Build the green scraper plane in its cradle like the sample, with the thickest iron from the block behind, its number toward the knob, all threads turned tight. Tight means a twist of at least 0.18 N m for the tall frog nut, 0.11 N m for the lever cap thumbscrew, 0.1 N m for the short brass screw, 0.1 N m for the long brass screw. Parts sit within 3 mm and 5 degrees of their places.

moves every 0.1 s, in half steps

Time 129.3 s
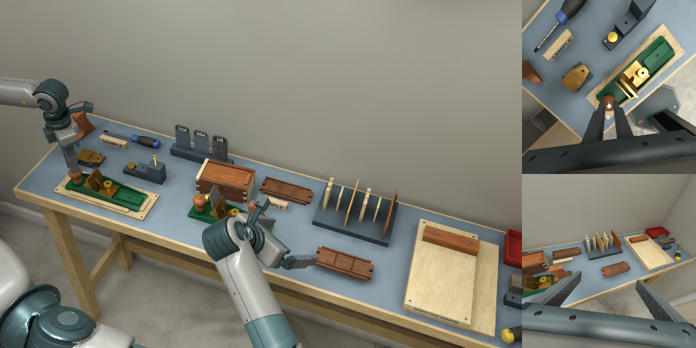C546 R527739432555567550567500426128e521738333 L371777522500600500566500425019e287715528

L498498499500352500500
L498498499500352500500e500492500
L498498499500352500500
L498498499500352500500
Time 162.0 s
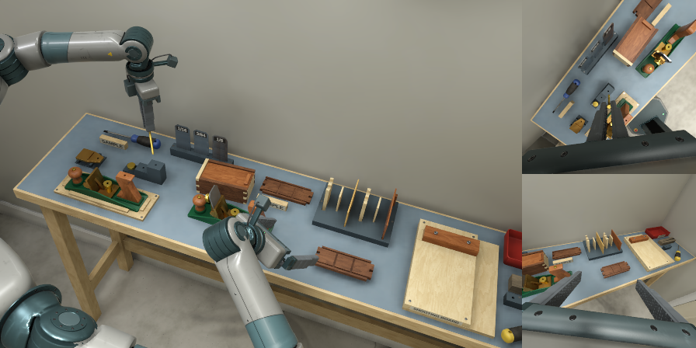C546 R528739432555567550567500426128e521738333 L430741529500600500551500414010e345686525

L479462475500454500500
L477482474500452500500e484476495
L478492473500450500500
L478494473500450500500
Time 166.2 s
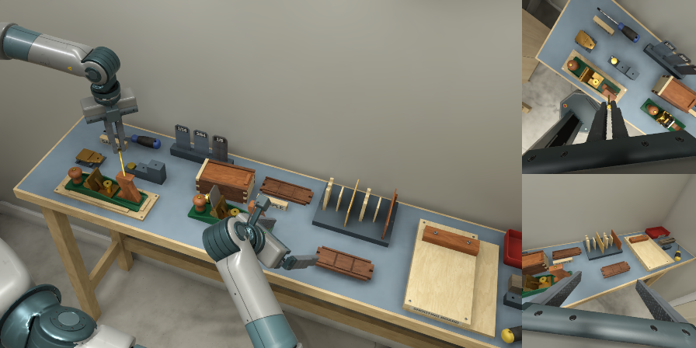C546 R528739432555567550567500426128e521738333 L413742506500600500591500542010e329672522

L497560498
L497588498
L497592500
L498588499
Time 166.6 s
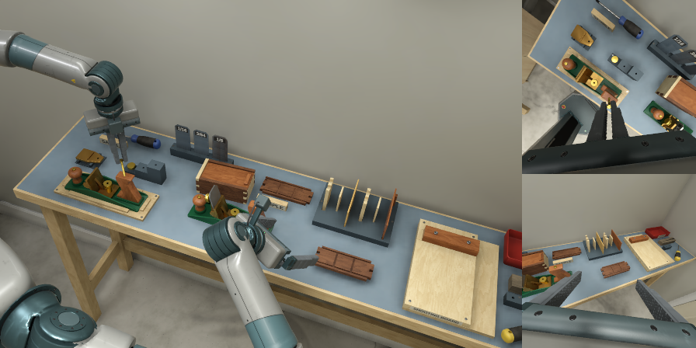C546 R528739432555567550567500426128e521738333 L413752506500600500591500542010e330677525

L498576499
L497558498
L497538498
L497520500
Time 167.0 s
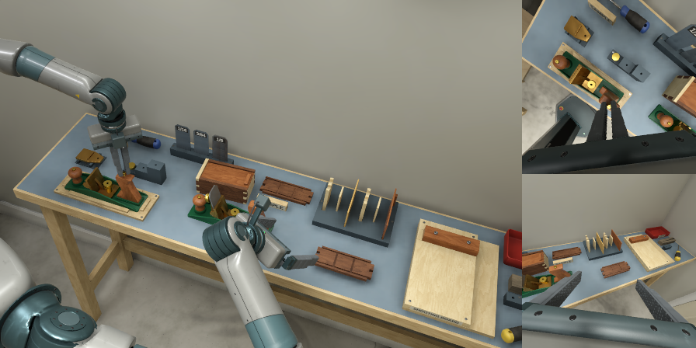C546 R528739432555567550567500426128e521738333 L413765506500600500591500542010e331683527

L497508500
hold
hold
L497500498500544500500e504506501
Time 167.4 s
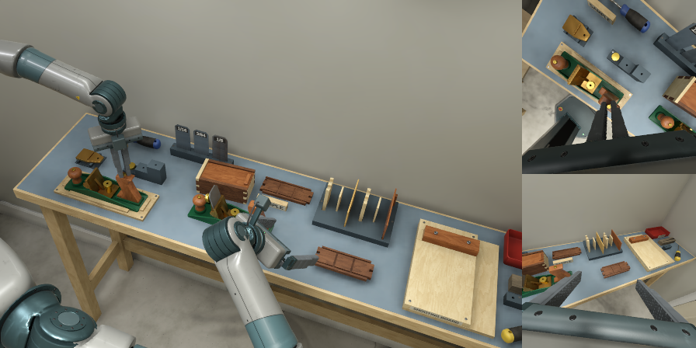C546 R528739432555567550567500426128e521738333 L413766506500600500591500542010e331683527

L497500498500590500500
L497500498500626500500
L497500498500638500500
L497500498500642500500e504528508
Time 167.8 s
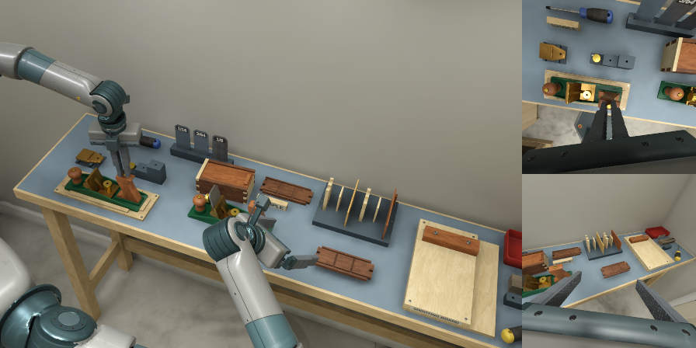C546 R528739432555567550567500426128e521738333 L413766506500600500600500496010e331686528

L497500498500644500500
L497500498500644500500
L497500498500644500500
L497500498500644500500e505526507
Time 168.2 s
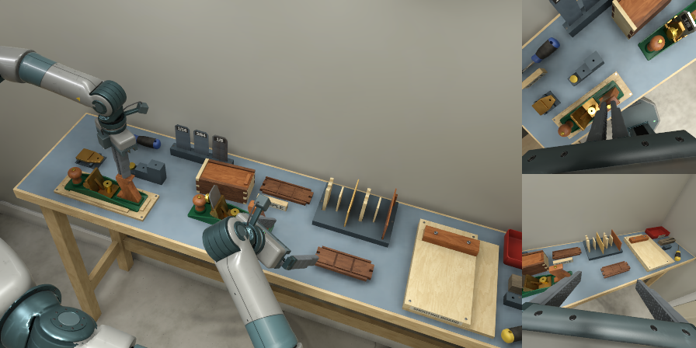C546 R528739432555567550567500426128e521738333 L413766506500600500559500419010e331691529

L497500498500644500500
L497500498500644500500
L496500499500644500500
L496500499500644500500e503526505
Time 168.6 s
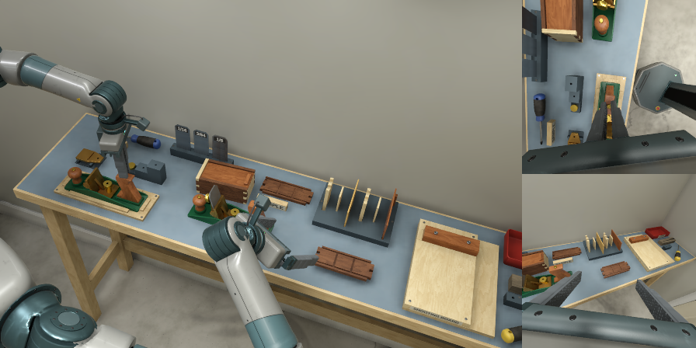C546 R528739432555567550567500426128e521738333 L413766506500600500482500402010e331694530

L496500499500644500500
L496500499500646500500
L496500499500644500500e505520504
L496500499500644500500
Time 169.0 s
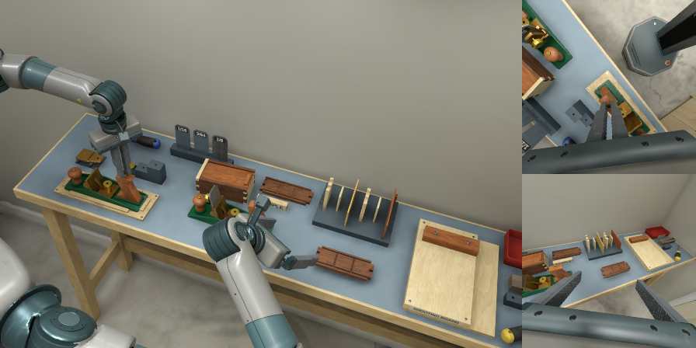C546 R528739432555567550567500426128e521738333 L413766506500600500416500445010e331698531

L496500499500644500500
L496500499501644498500
L496500499501644498500e503518502
L496500499501644498500
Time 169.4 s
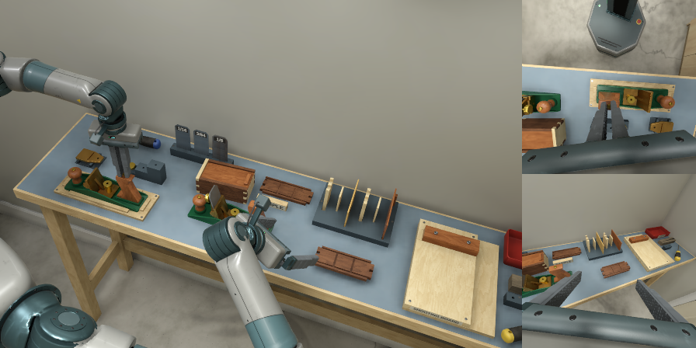C546 R528739432555567550567500426128e521738333 L413766506500600500403500523010e332701532

L496500499502644501500
L496500499502644501500
L496500499502636501500e503516502
L496500499500598500500
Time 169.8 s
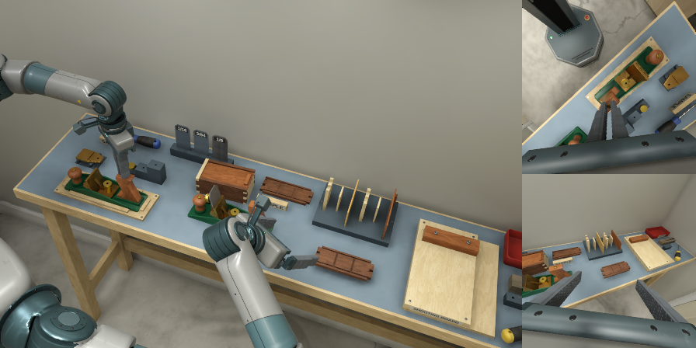C546 R528739432555567550567500426128e521738333 L413766506500600500449500586010e332704532

L496500499500556500500
hold
hold
hold
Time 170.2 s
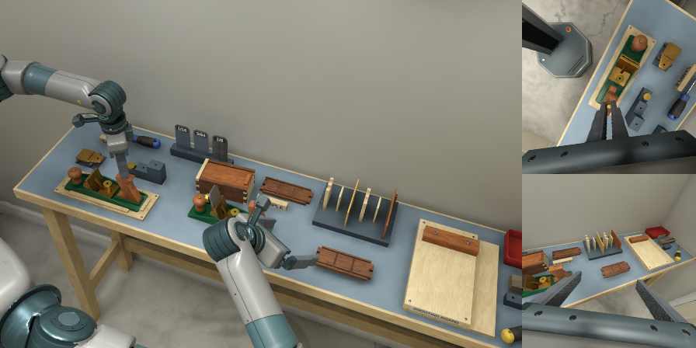C546 R528739432555567550567500426128e521738333 L413766506500600500471500596010e332704532

hold
L496500499500452500510
L496500499500406500509
L497498498500370500500e502484497
